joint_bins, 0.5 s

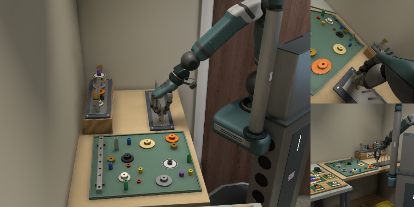R joints -59 -4 137 10 0, 261 360 870, 0 0 -100, 52 85 0, 6, tips 15 35 124, 24 57 125, 6 57 125. Torso joints 470. Base. Camera -690 1231 1641, 65 -57 -49, -66 -75 0

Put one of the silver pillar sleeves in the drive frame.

128 130 130 124 128 43 128 115 131 129 136 129 128 136 130 128 128 128 128
